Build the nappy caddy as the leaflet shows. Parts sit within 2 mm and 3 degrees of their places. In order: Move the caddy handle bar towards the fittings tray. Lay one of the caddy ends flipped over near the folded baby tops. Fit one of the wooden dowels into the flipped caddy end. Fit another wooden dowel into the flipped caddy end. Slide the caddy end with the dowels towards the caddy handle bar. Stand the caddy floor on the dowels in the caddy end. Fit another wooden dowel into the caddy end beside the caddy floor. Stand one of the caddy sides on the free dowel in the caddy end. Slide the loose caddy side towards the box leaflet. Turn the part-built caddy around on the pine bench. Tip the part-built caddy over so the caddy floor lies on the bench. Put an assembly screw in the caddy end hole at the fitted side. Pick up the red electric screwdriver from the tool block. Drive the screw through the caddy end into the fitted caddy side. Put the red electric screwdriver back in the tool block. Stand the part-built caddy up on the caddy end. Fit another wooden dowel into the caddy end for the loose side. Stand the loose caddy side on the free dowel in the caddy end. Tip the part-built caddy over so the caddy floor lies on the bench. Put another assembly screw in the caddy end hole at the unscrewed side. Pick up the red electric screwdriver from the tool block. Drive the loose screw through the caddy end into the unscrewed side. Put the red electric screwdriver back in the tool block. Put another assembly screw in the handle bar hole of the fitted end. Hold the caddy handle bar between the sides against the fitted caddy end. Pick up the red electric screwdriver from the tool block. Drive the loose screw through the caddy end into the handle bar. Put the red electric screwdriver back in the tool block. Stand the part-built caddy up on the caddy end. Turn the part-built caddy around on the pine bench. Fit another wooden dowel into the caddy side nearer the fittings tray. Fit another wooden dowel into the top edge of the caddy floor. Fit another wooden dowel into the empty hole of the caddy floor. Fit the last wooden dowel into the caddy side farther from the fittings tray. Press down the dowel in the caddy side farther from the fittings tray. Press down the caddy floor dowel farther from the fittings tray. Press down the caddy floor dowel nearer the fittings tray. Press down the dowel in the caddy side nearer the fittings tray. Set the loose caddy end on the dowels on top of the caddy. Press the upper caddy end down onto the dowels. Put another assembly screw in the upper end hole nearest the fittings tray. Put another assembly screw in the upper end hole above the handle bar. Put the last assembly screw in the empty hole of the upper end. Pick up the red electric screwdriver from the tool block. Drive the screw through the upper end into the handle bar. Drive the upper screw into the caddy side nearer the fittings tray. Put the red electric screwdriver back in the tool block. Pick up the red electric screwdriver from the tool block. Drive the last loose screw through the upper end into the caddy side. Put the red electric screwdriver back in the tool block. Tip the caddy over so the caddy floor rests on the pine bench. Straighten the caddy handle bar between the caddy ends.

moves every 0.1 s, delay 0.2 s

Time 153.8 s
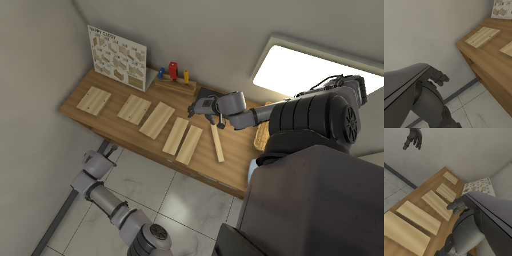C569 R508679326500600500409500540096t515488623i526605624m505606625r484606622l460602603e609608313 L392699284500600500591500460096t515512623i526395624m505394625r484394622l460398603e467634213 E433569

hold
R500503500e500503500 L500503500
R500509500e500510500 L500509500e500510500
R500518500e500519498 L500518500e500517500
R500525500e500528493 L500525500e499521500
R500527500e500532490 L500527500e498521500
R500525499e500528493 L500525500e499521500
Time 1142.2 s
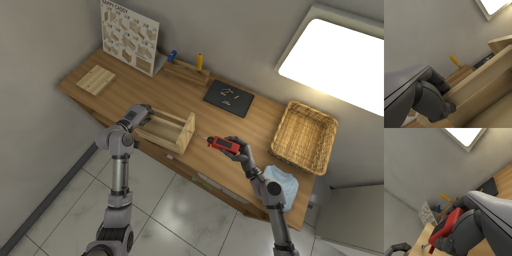C566 R532666301409500541541501591035t518520624i523570625m505570625r487569621l468565609e567650179 L450669337522589541459546422009t515465624i522441626m505441625r488441622l469439609e436652221 E500566

Ri498474491r499494499 Lr499506498l510505498
R495500502r499494499 Lr499506498l510504498
Rr499494499 Lr499506498l510504498
Rr499494499 Lr499506498l510504498
Rr499494499 Lr499506498l510504498
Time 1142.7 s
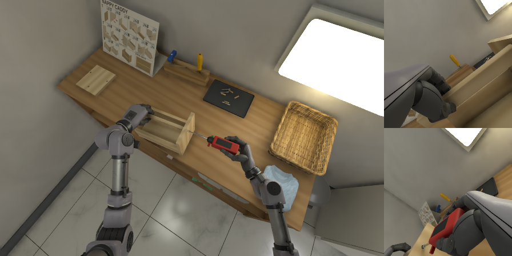C566 R531666301409500541541501591035t515520624i523570625m505571625r487571621l468565609e566650179 L449669337522589541459546422009t515465624i522441626m505441625r488441622l469439609e436652221 E500566

R495500502r499494499 Lr499506498l510504499
Rr499494499 Lr499506498l510503499
Rr499494499 Lr499506498l510503499
Rr499494499 Lr499506498l510504498
R495499502r499494499 Lr499506498l510505498
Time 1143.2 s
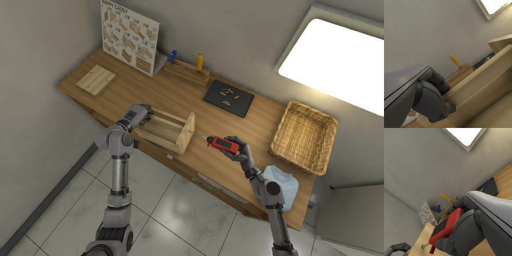C566 R531667301409500541541501591035t516520624i523570625m505571625r487571621l468565609e566650179 L449669338522589541459546422009t515465624i522441626m505441625r488441622l469439609e436652221 E500566

Rt514549477m500483494r499492498 Lr499507497l511506498
Rr499492498 Lr499507497l511505498
Rt517549477r499492498 Lr499507497l511505498
Rr499492498 Lr499507497l511506498
Rr499492498 Lr499507497l511506498
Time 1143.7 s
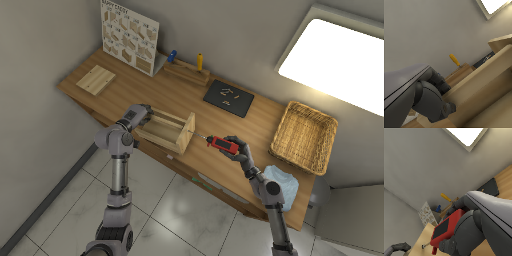C566 R531666301409500541541500591035t510520624i522568625m505572625r487573621l468565609e566650179 L449669337521589540458545421010t515465624i522440626m505441625r488440622l469438609e436652221 E500566

R496501502t518550477r499492498 Lt508457476r499507497l511505498
R496501502r499493498 Lr499507497l511506498
Rr499493499 Lr499507497l511506498
R496500502r499493499 Lr499507497l512505498
R496500502t518550476r499493499 Lr499507497l512505498
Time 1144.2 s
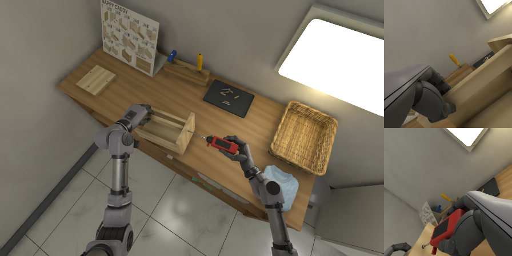C566 R530666301409500541541499591035t511520624i522569625m505572625r487573621l468565609e565650180 L449669337521589540458545421010t514465624i522440626m505440626r488440622l469437609e436652221 E500566

Rr499493499 L504499499r499507497l512505498
R496501502r499493499 Lt509457476r499507497l512505498
R496501502r499493499 Lr499507497l512505498
Rt517550476r499493499 Lr499507497l512504498
R496500502r499493498 Lr499507497l512504498
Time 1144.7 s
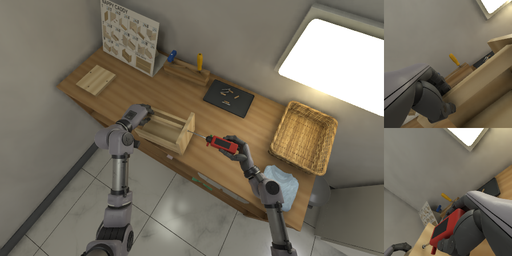C566 R530666302409500541541499591035t513519624i522569625m505571625r487572621l468565609e565650180 L449669337521589540458545421010t514465624i522440626m505440626r488440622l469438609e437652221 E500566

Rr499493498 Lr499507497l512504498
R496501502r499493498 Lr499507497l512503499
R496501501r499494499 Lr499508497l512502499
R495501501r499494499 Lr499508497l512502499
Rr499494499 Lr499508497l512502499
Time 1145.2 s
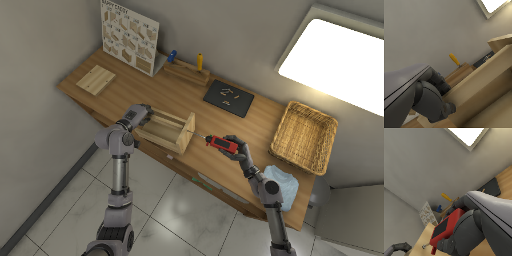C566 R530666302409500541541499591035t513519624i522569625m505571625r487572621l468565609e564650180 L449669337520590540458545421011t514465624i522439626m505440626r488439623l469439608e437652221 E500566

R496501502r499494499 Lr499508497l512502499
Rr498494499 Lr500508497l512502499
Rr498494499 Lt510457476r500508497l512502499
Rr498494499 Lr500508497l512502499
Rr498494499 Lr500508497l512502499
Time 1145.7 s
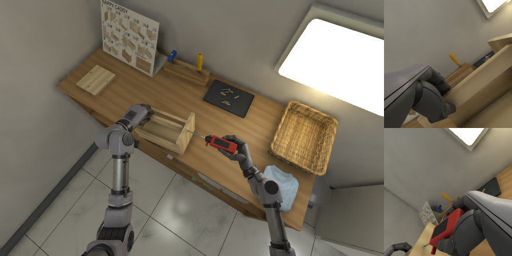C566 R529666302409500541541499591035t513519624i522569625m505571625r487572621l468565609e564651180 L449669337520590540458544421011t514465624i522439626m505440626r488439623l469439609e437652221 E500566

Rr498494499 Lm500513493r500508497l512502499
Rr498494499 Lr500509496l512502499
Rr498494499 Lr500509496l512502499
Rr498494499 Lr500508497l512502499
Rm499483494r498494499 Lr500508497l512502499
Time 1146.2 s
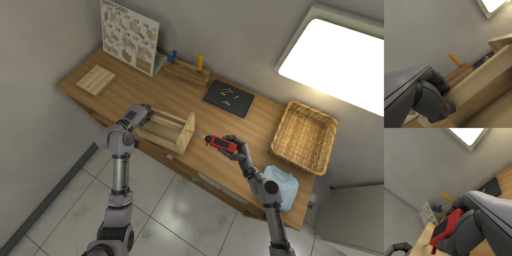C566 R529666302409500541541499591035t513519624i522569625m505571625r487572621l468565609e564651180 L449670337520590539458544421011t514465624i522439626m505440626r488439623l469439609e437652221 E500566

Rm499483494r498494499 Lr500508497l512502499
Rm499483494r498494499 Lr500509496l512502499
Rm499483494r498493499 Lr500509496l512502499
Rm499483494r498493499 Lr500509496l512502499
Rm499483494r498493499 Lr500508496l512502499
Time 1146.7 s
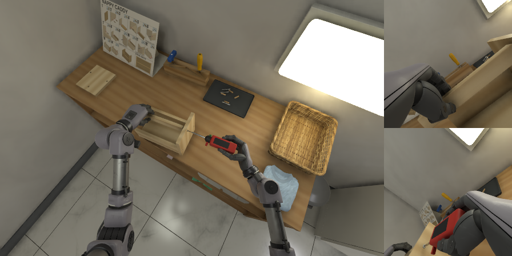C566 R529666302409500541541499591035t513519624i522569625m505571625r487572621l468565609e564651180 L449670337520590539458544421011t514465624i522439626m505440626r488439623l469440609e437652221 E500566

Rm499483494r498493498 Lr500508496l512502498
Rm499483494r498493498 Lr500508497l513502498
Rm499483494r498493498 Lr499508497l513502499
Rm499483494r498494499 Lm500514492r499508497l512500499
Rm499483494r498494499 Lr500508497l512500499
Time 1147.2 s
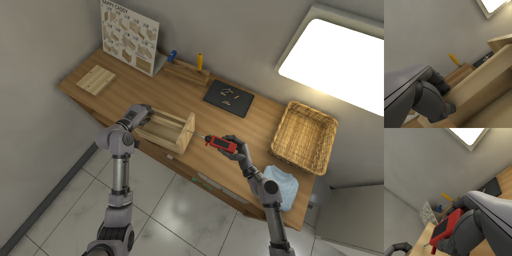C566 R529666302409500541541499591035t513519624i522569625m505571625r487572621l468565609e564651180 L449670337521590539458544421011t514465624i522439626m505440626r488439622l469441608e437652221 E500566

Rm499483494r498494499 Lt510456475r500508497l512501499
Rm499483494r498494499 Lr500508497l512500499
Rm499483494r498494499 Lr500508496l512500499
Rm499483494r498493499 Lr500509496l512500499
Rm499483494r498493499 Lr500509496l512500499
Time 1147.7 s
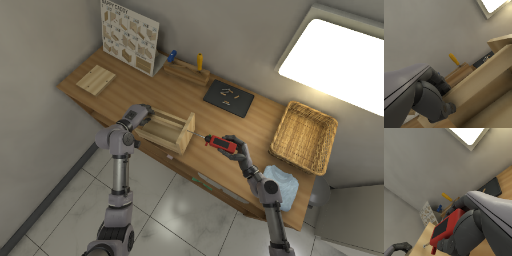C566 R529666302409500541541499591035t513519624i522569625m505571625r487572621l468565609e563651180 L449670337521590539458544421011t514465624i522439626m505440626r488438623l469440608e437652221 E500566

Rm499483494r498493499 Lr499508497l512500499
Rm499483494r498493498 Lr499508497l512500499
Rm499483494r498493498 Lr499508497l512500499
Rm499483494r498493498 Lr499508497l512500500
Rm499483494r498494499 Lr500508497l512499500
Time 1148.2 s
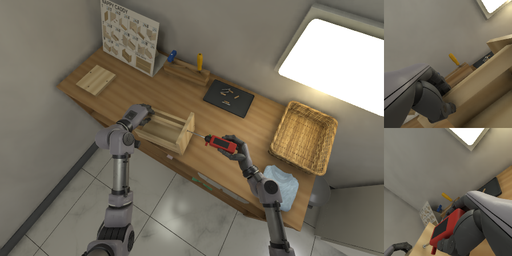C566 R529666302409500541541499591035t513519624i522569625m505571625r487572621l468565609e563651180 L449669337521590539458544421011t514465624i522439626m505440626r488438622l469440608e437652221 E500566

R497501501m499483494r498494499 Lr500508497l512500500
R496501502m499483494r498494499 Lr500508497l513500499
R496501502m499483494r498494499 Lr500508496l513501499
R496501502m499483494r498494499 Lr500509496l513501499
Rm499483494r498494499 Lr500509496l513500499
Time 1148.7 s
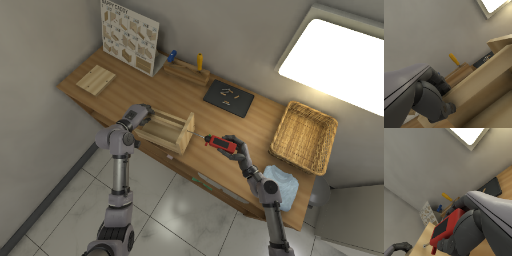C566 R529666302409500541541499591035t513519624i522569625m505571625r487572621l468565609e563651180 L449670337521590539458544421011t514465624i522439626m505440626r488438622l469440608e437652221 E500566

R495501502m499483494r498494499 Lt511456475r499508497l513500499
Rm499483494r498494499 Lr499508497l513500499
Rm499483494r498494499 Lr499508497l513500499
R495501502m499483494r498494499 Lr500508497l513500499
Rm499483494r498494499 Lr500508497l513500499
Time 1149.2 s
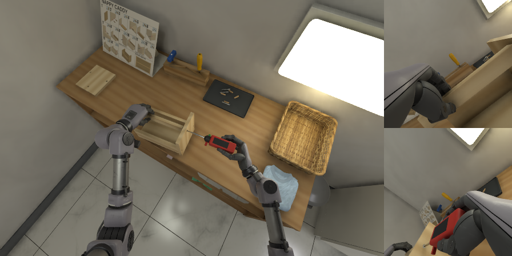C566 R528666302409500541541499591035t513519624i522569625m505571625r487572621l468565609e563651180 L449670337521590539458544421011t514465624i522439626m505440626r488438622l469440608e437652222 E500566

R494501503m499483494r498494499 Lm500515491r500508497l513500499
Rm499483494r498494499 Lr500508497l513500499
R495501502m499483494r498494499 Lr500508497l513500499
Rt508549478i498474491m500484495 Lr500508497l513499499
R495501502 Lr500508496l513499499
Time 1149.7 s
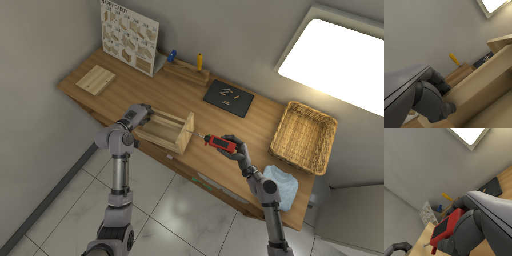C566 R528666302409500541541499591035t513519624i522569625m505571625r487572621l468565609e562651181 L449669337520590539458544421011t514465624i522439626m505440626r488438622l469440608e437652222 E500566

Lr500508496l513499499
R495501502t522550478i498480492m500482494 Lr500508497l513499500
Rt529550479i499483493 Lr499508497l513499500
R495502501t531550478 Lr499508497l513499500
Rt532551478r500490498 Li497533482r499508497l513500499
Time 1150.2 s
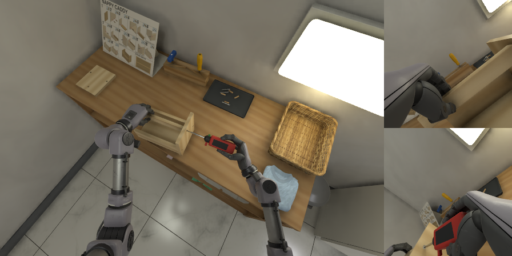C566 R528666303409500542542498591032t495520621i522562624m505572625r487577622l468565609e562651181 L449670337521590539458544420011t514465624i522439626m505439626r488438622l469439608e437652222 E500566

R494502502t532551477r500490498 Li497534481r499508497l513500499
Lr499508497l514500499
Lr499508497l514500499
Lr499508497l514500499
Lr499508497l514499499
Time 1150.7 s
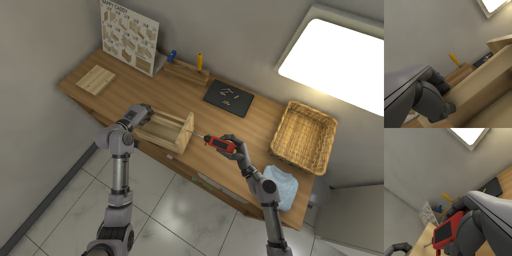C566 R528666303409500541541498591034t501519622i522565624m505572625r487576622l468565609e562651181 L449670337520590539458544420012t514465624i522439626m505439626r488438622l469440608e437652222 E500566

Lr499508497l514499499
Rt528552476i498480492r499492498 Lr499508497l514499499
Rr499492498 Lr499508497l514499499
Rm499482494r499492498 Li497534482r499508497l514499500
Rm499482494r499492499 Lm500516490r500508497l514499500
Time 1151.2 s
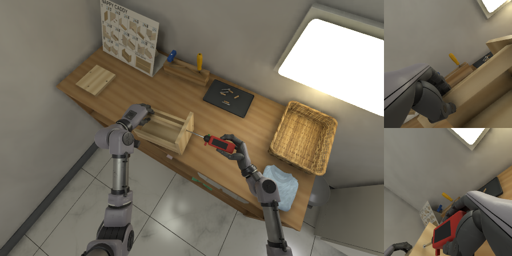C566 R528666303409500541541498591034t502519623i522565624m505572625r487575621l468565609e562651181 L449670337521590539458544420012t514465624i522438626m505439626r488438622l469439608e437652222 E500566

Rm499482494r499493499 Lr500508497l514499500
Rm499482494r499493499 Lr500508496l514500499
Rm499482494r499492498 Lr500509496l514500499
R495501502m499482494r499492498 Lr500509496l514500499
Rm499482494r499492498 Lr499508497l514499499
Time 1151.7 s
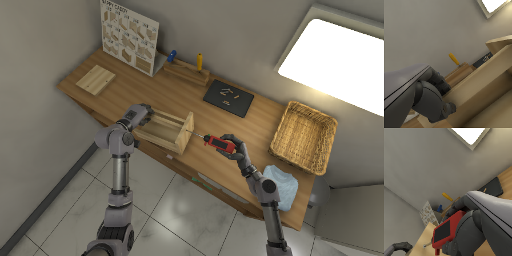C566 R528666303409500541541498591034t503519623i522565624m505572625r487575621l468565609e561651181 L449670337521590539458544420012t514465624i522438626m505439626r488438622l469439608e437652222 E500566

R495502502m499482494r499493499 Lr499508497l514499499
R495502502m499482494r499493499 Lr499508497l514499499
Rm499482494r499493499 Lr499508497l514499499
Rm499482494r499492498 Lr499508497l515499499
R495502502m499482494r499492498 Lr499508497l515499499
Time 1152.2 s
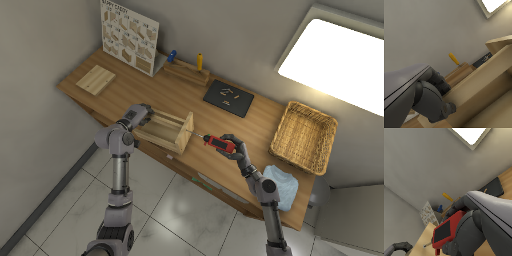C566 R527666303409500541541497591034t503519623i522565624m505572625r487575621l468565609e561651181 L449670337520590538458544420012t514465624i522438626m505439626r488437622l469439608e437652222 E500566

Rm499482494r499492498 Lr499508497l515499499
R495502502m499482494r499493499 Lr499508497l514498499
Rm499482494r499493499 Lr499508497l514498500
R495502502m499482494r499493499 Lm500517490r499508497l514498500
Rm499482494r499492499 Lr499508497l514498500
R494502502m499482494r499492499 Lr499508497l515499499
Rm499482494r499492498 Lr499508497l515499499
R495502502t517550479i498478492m500483495r500494499 Lr500508497l515499499
Lr500508497l514498499
R495502502 Lr500508497l514498500
Lr500508497l514498500
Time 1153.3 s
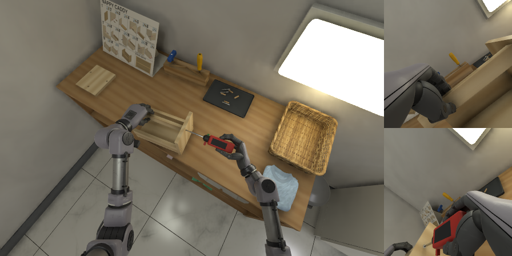C566 R527666303409500541541498591033t499520622i522564624m505572625r487576622l468565609e561651181 L449670337520590539459544420012t514465624i522438626m505439626r488437622l469439608e437652222 E500566

Lr500508497l514498500
R494501502 Lr500508497l514499499
Rt523549480 Lr500508497l515499499
Rt521549480 Lm500517489r500508497l514499499
Lt511456475r500508497l514498500
Lr500508497l514498500
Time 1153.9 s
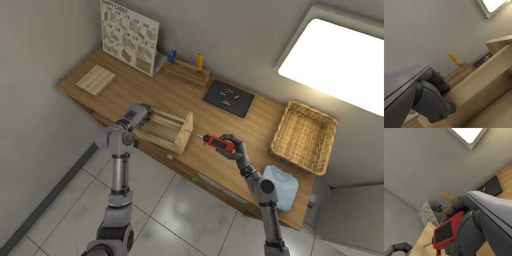C566 R527666303409500542542500591033t497520622i522564624m505572625r487577622l468565609e560651181 L449670337520590539459544420012t514465624i522438626m505439626r488438622l469439608e437652222 E500566

Lr500508496l514498500
R495500502 L505498500501501498500r500508496l514499499
R496500501499499501500 L505498500496501500500r500508497l514499499
R496500501501499500500 L506497501493501502500r499507497l514499499
R498500500503499499500 L506497501492500503500r499507497l514498500
R499500500504499498500 L506497501492500503500r499507497l514497500
R500501500505499498500 L506497501491501503500r499506498l514497500
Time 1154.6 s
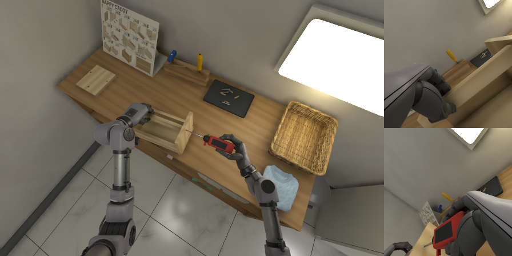C566 R527666303409499542542497591033t498520622i522564625m505572625r487577622l468565609e561651181 L449669337516594529456534417011t515466624i522440626m505440625r488439621l469441608e439651226 E500566

R501500499505499498500 L505498501491501502500r499505498l514497500
R503500498505499498500 L504498501492500502500r499505498l514496500
R506500497504499498500 L504498500494500501500r499505498l514495500
R511500496t516549479i498476490 L503499500496500501500r499504498l513495501
R516500494 Lr499504498l513494501
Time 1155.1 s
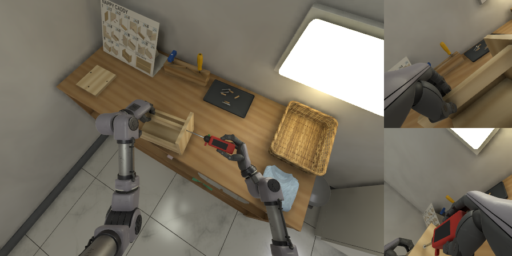C566 R528666302409499541541487590034t503520623i522566625m505572626r487575622l468565609e567650182 L450669337511598516454519413010t516466625i521441625m505441624r488441620l470443607e443648233 E500566

R518500492t513549479 L501498501r499503499l514496500
R516499493 Lr499503499l514499499
R513499495 Lr499502499l514499499
R510499497 Lr499503499l514498500
Rt514548480 Lr499503499l514498500
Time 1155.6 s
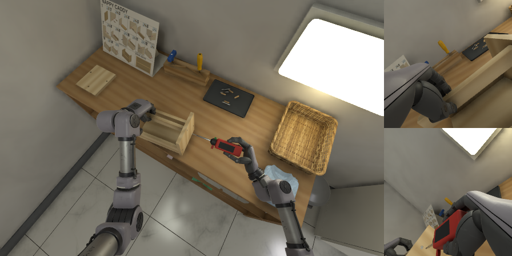C566 R536666298409499541540487591034t501520622i522566625m505572626r487576622l468565609e578647180 L450669337510599514454517413010t516466625i521442625m505442624r488441620l469440608e444648235 E500566

Lr499502499l514498500
R500500501501500500500 Lr499502499l514499499
Lm500514492r499502499l514499499
R500499500 Lr499502499l514499499
Lr499502500l514498500
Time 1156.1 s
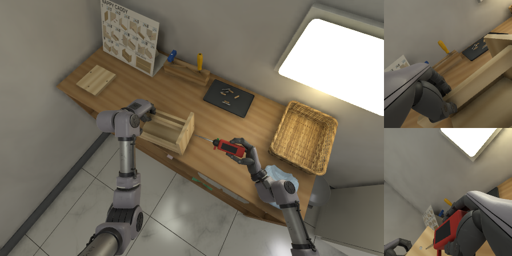C566 R537666298409499541540487590033t499520622i522565625m505573626r487577622l468565609e580646180 L450669337510599514454517413010t516466625i521442625m505442624r488441620l469440608e444648235 E500566

Lr499502500l514498500
R501497501 Lt505473489i499518492m500508496r499501500l507499500
R503494500 Lt500497500i500502500m500501500l501500500
R504491499 Lt500501500i500499500m500499500r500499499
R505489498 Ll500499500
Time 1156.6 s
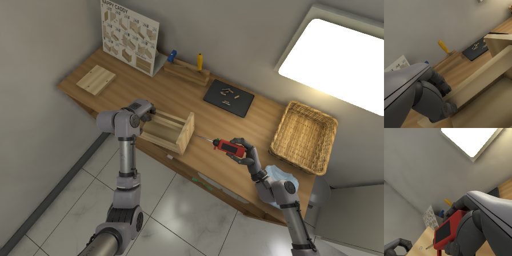C566 R537665298409499541540487591033t499521622i522565625m505573626r487577622l468565609e581646180 L450669338510599514454517413011t516468625i521441625m505442624r488441620l469440608e444648235 E500566

R505488498 L500500500t501499499i500499499m500499499r500498500l500498500
R505488498501500500500 Lt501499499m500499499r500498500
R504490499 Lt501503499i500496500m500495500r500495501l499495500
R503492499 Lt500507499i501491500m500491501r499491501l498491501
R502495499 Lt499510499i501488500m500488501r499487501l497488501
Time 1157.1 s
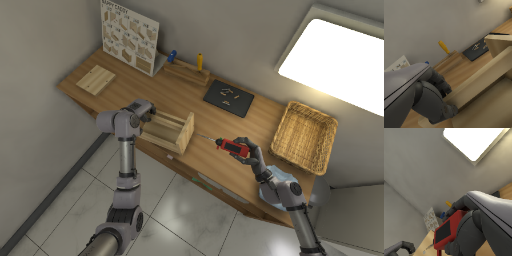C566 R540660297409499541540486590033t499521622i522565625m505573626r487577622l468565609e586643178 L450669338510598514454517413016t516470625i522439625m505439624r488438620l469438608e444648235 E500566

Lt499508500i501491500m500490501r499489501l498489501
Rt515547481i498477490m500482494r501493499 Lt499504500i500496500l499494500
Lm500499500r500499501
Lm500501500l500501500
L500495500t500499500r500503500l500502500
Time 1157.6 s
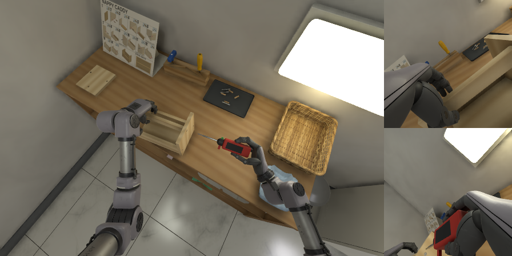C566 R540659296409499541540486590033t498521622i522565625m505572626r487577622l468565609e588642178 L450669338510598514454517413038t515479624i523428625m505426625r487424621l466425609e444648234 E500566

L500485500
L500475500
L500471501
L500472501
L500478501
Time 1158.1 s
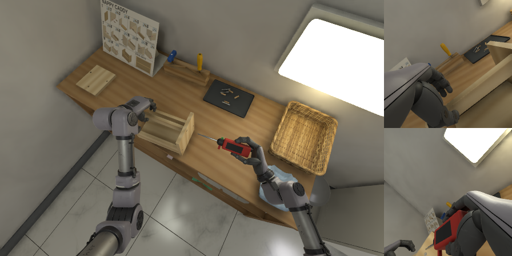C566 R540659296409499541540486590033t497521622i522565625m505573626r487577622l468565609e588642178 L450661337510598514454517413036t515479624i523428625m505427625r487427621l466427609e444647237 E500566

L500485500
R500499500
hold
hold
hold
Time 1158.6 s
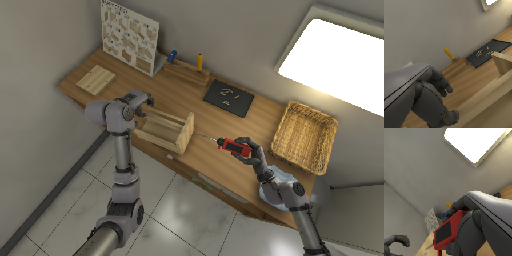C566 R540659296409499541540486590033t497521622i522565625m505573626r487577622l468565609e588642178 L450654338510598514454517413036t515479624i523428625m505427625r487427621l466427609e444646240 E500566

hold
R499494502504499493500
R498489503508498485500
R498482506512497478500t518547482
R498478507514497476500
R498474510516497474500
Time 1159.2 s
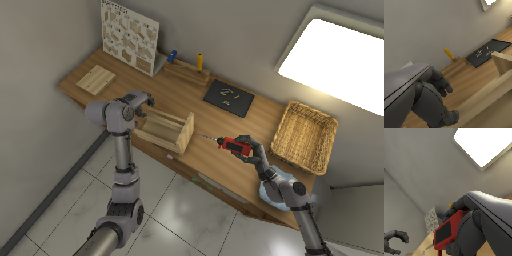C566 R540656297409512539534471589033t497521622i522565625m505572626r487577622l468565609e589642179 L450654338510598514454517413036t515479624i523428625m505427625r487427621l466427609e444646240 E500566

R499472512517498474500
R500470515518498475500
R501468517518499476500
R503466519518501475500
R504466520516502476500
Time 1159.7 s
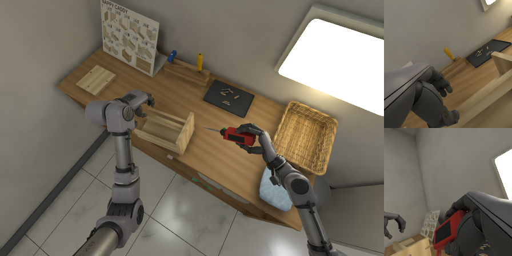C566 R540642304419541543509436577033t498520622i522565625m505572626r487577622l468565609e590643185 L450654337510598514454517413036t515479624i523428625m505427625r487427621l466427609e444646240 E500566

R507465522515504476500
R510463525514506477500
R513462527512508477500
R516461528510511478500
R521459529508514480500
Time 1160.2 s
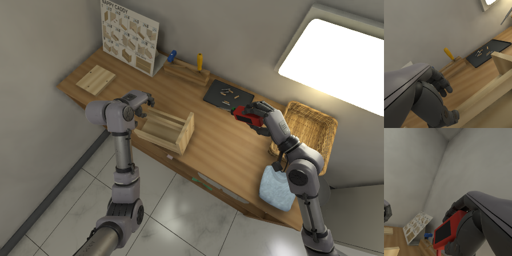C566 R546625316445558560482422560033t499520622i522565625m505572626r487576622l468565609e586646198 L450654337510598514454517413036t515479624i523428625m505427625r487427621l466427609e444646240 E500566

R524458529506517482500
R528455528504519485500
R530454526502522488500
R530457522499522492500
R526461517497521496500
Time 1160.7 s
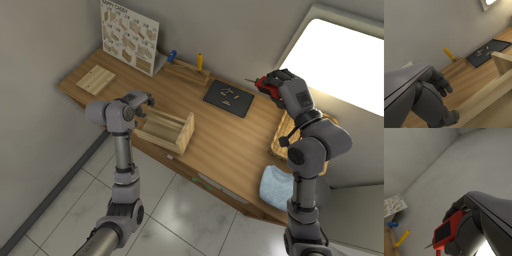C566 R560604331483564575477423560033t499520622i522565625m505572626r487576622l468565609e575648222 L450654338510598514454517413036t515479624i523428625m505427625r487427621l466427609e444646240 E500566

R520469511497518499500
R514479506498513500500
R507489502499507500500
Rt514548481r501493499
hold
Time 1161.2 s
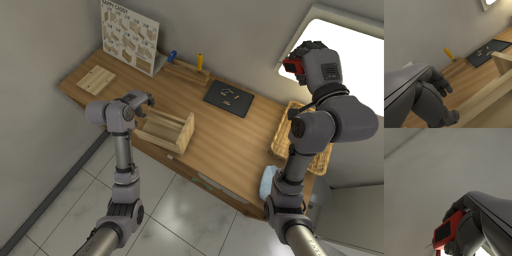C566 R570590335505567574492426567033t499520622i522565625m505572626r487576622l468565609e564643240 L450654338510598514454517413036t515479624i523428625m505427625r487427621l466427609e444646240 E500566

R500500501500500500500
hold
R500499500 B502499506
B505497516
B510495528
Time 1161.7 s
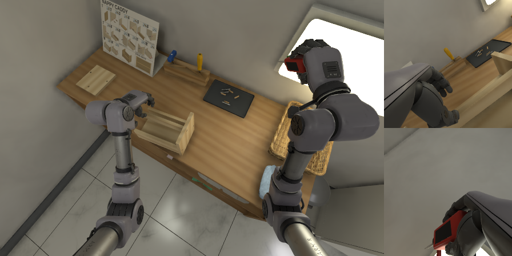C566 R570590336505567574492427567033t498520622i522565625m505572626r487577622l468565609e564643241 L450654337510598514454517413036t515479624i523428625m505427625r487427621l466427609e444646240 E500566

B514493540
B518491551
B521489560
B524488568
B526488574
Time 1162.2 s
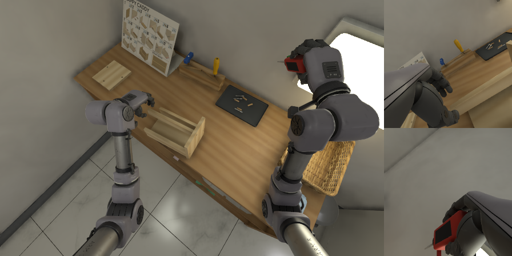C566 R570590336506567574492427567033t497520622i522565625m505572626r487577622l468565609e563643241 L450654337510598514454517413036t515479624i523428625m505427625r487427621l466427609e444646240 E500566

B528487581
B528487582
B529487584
B529487582
B528487579
